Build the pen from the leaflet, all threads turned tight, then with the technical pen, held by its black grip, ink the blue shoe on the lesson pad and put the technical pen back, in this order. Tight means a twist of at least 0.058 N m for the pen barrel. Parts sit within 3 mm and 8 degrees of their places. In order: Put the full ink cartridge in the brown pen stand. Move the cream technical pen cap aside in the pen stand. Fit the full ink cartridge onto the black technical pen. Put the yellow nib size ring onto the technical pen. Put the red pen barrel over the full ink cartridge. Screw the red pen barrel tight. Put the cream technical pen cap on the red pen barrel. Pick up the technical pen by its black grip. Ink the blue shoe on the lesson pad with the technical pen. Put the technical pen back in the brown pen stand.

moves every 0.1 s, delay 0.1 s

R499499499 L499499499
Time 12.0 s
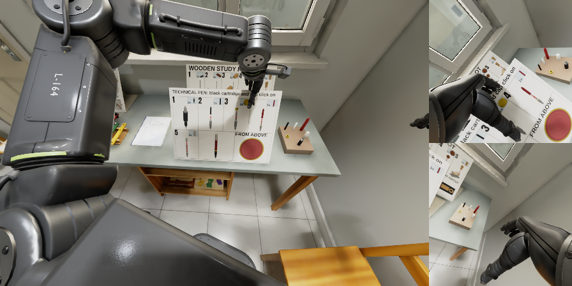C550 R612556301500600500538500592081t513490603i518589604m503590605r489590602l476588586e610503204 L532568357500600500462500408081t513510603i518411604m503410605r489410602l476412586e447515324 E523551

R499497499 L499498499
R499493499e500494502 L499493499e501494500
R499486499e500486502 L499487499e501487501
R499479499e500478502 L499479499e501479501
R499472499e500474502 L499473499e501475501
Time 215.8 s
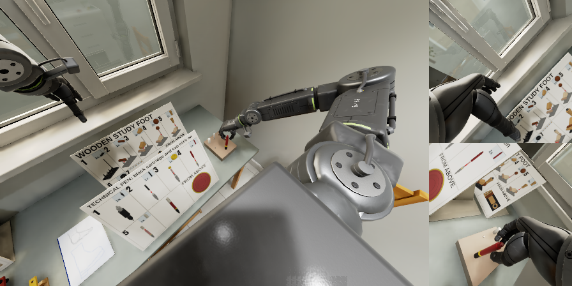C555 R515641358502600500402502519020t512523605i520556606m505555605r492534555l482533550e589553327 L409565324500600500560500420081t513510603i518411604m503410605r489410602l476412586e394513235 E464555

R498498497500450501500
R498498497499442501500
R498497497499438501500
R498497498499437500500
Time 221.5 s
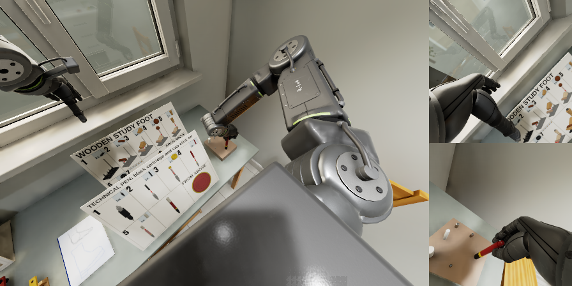C555 R516641357501600501580499561006t512529605i522550607m504547605r491536547l482535543e550546344 L409565324500600500560500420081t513510603i518411604m503410605r489410602l476412586e395513235 E464555

R500499499500481500500t500497499i500502499m500504500e506495499
R500499499500465500500t500493500i500510499m500510501r500500502l500498502
R500498499500451500500i498507499m501508501r500499503l500499502
R500498499499443500500t501496500m501505500r500498506l501498505
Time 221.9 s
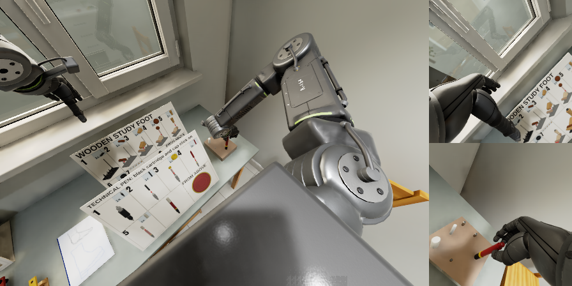C555 R516641358501600500555499584020t512524604i521557606m504555605r491535549l481534544e555544343 L409565324500600500560500420081t513510603i518411604m503410605r489410602l476412586e395513234 E464555

R500499499499439500500t501499500i499499500l500500503e567516479 Le500501502
R500499499500438500500r500500503l500500502e575523469 Le500501502
R501499499500437501500i500499500r500500502l500500501e574525461
R501498500501437501500l501500501e563519460
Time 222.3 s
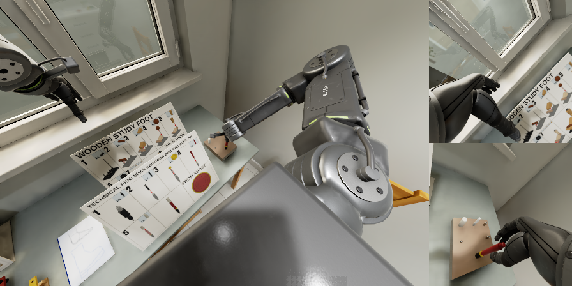C555 R515642357502600499485502599021t513522604i520556606m505556605r491534554l481533548e578550335 L409565324500600500560500420081t513510603i518411604m503410605r489410602l476412586e394513235 E464555

R501498500501436501500r500500502l501500501e549514463
R501497500501441501500l500500501
R501497501500449502500l500500501e518503483
R500496502500464502500
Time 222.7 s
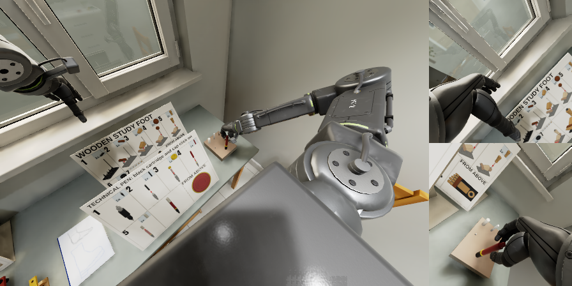C555 R515641357503600500424502565021t513523604i520556606m505556605r491534555l482533549e591554325 L409565324500600500560500420081t513510603i518411604m503410605r489410602l476412586e394513235 E464555

R499497502501480502500
R499498501
R500499499
hold
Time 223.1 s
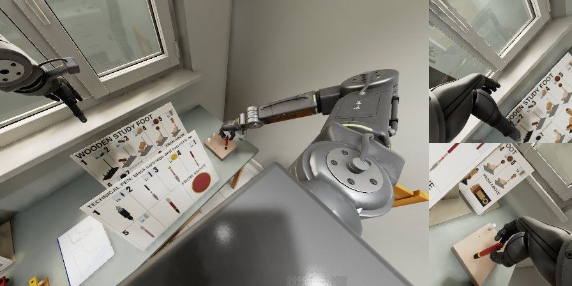C555 R515641358501600501414501550021t513523604i520556606m505556605r491534555l482533549e592554324 L409565324500600500560500420081t513510603i518411604m503410605r489410602l476412586e394513235 E464555

hold
hold
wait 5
R499499498
hold
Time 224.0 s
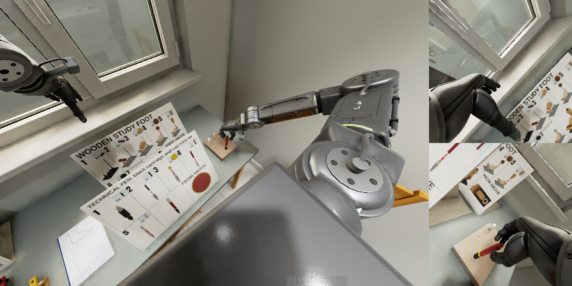C555 R515641358501600501414501550021t513523604i520556606m505556605r491534555l482533549e592554324 L409565324500600500560500420081t513510603i518411604m503410605r489410602l476412586e394513235 E464555

hold
hold
R500499499499500501500
R501498500
hold
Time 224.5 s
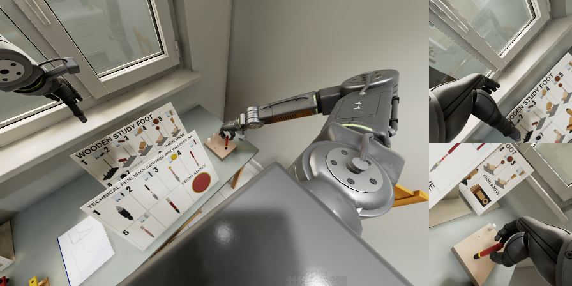C555 R515641358500600500414500550021t513523604i520556606m505556605r491534555l482533549e592554324 L409565324500600500560500420081t513510603i518411604m503410605r489410602l476412586e394513235 E464555

hold
hold
hold
Rt500505500i500494500m500496500l501499501
hold
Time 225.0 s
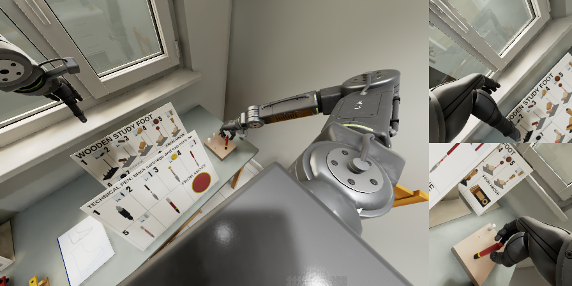C555 R516641358500600500414500550019t513524604i520555606m505556605r491534555l482533550e592554324 L409565324500600500560500420081t513510603i518411604m503410605r489410602l476412586e394513235 E464555

Rt500505500i500494500m500496500
Rt500504500i500494499m500496500
Rt500504500i500494500m500496500
Rt500499500i500499500m500496500
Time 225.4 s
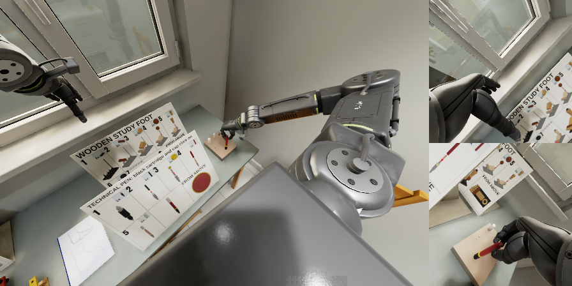C555 R516641358500600500414500550009t512528605i521549606m505550605r491534556l482532550e592554324 L409565324500600500560500420081t513510603i518411604m503410605r489410602l476412586e394513235 E464555

Rm500495500
R500500499m500495500
Rm500495500
Rt500504499i499497499m500499499
